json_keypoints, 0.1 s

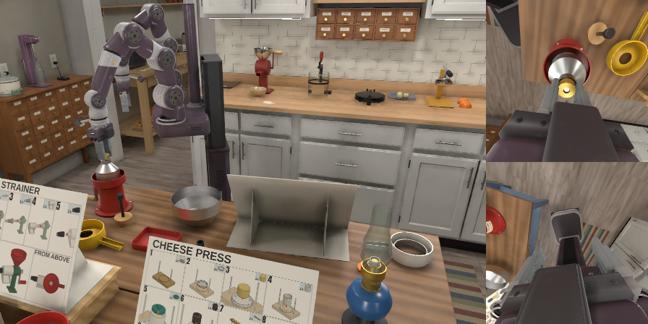R 283 -36 1105, 0 0 -100, 0 -100 0, 94. L 332 374 1021, 0 0 -100, 46 89 0, 32. Base. Camera 17 1818 1588, -15 -90 -40, -99 17 -1
{"right": {"points": [283.0, -36.1, 1225.0, 282.7, 20.9, 1105.0, 282.7, -93.1, 1105.0]}, "left": {"points": [332.0, 374.2, 1141.2, 344.2, 397.2, 1021.2, 320.0, 350.9, 1021.3]}, "base": [0.0, 0.0, 0.000]}

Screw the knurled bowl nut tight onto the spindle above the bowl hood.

{"right": {"points": [283.1, -36.0, 1224.9, 282.8, 21.0, 1104.9, 282.8, -93.0, 1104.9]}, "left": {"points": [331.3, 373.5, 1141.0, 340.0, 378.9, 1021.0, 323.3, 367.3, 1021.0]}, "base": [0.2, -0.2, 0.000]}
